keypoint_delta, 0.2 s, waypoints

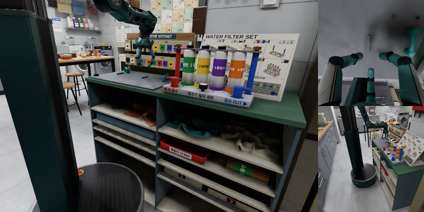R -88 130 1040, 0 100 0, 51 0 -86, 46, tips 0 -31 152, 27 16 152, -27 16 152. Base. Camera 983, 1 35 94, 100 -2 0

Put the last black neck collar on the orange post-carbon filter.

R502500500497501504502501496t500500500i500501500m499500500 B500500568
